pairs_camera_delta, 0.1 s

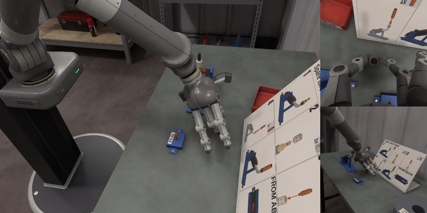R 193 46 772, 55 71 45, -21 64 -74, 32, tips 0 -29 176, 30 117 164, 0 26 178, -30 117 164. Camera 629, -9 -73 -68

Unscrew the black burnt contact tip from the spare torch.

position x=-2 y=-17 z=-16 rotation rx=+0.6 ry=+0.7 rz=+0.7 grip=+2 thumb thumb_x=+0 thumb_y=-1 thumb_z=+0 index index_x=+0 index_y=+7 index_z=-6 middle middle_x=+0 middle_y=+1 middle_z=+1 ring ring_x=+0 ring_y=+7 ring_z=-6
